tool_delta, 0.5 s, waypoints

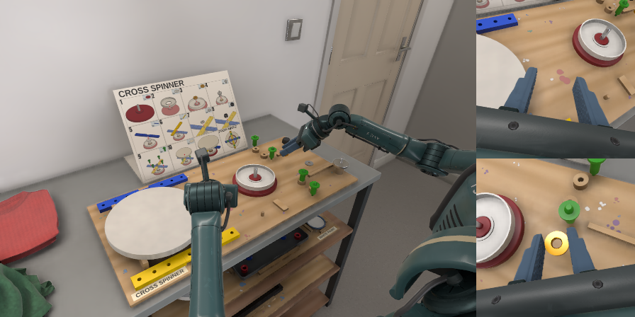R 176 512 857, -66 71 22, 32 0 95, 29. L -43 466 567, 1 58 81, 100 0 -1, 47. Base. Camera 588, 2 54 84, 100 -3 0

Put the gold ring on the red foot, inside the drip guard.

R563369524515500486496 L500500500 B500500500
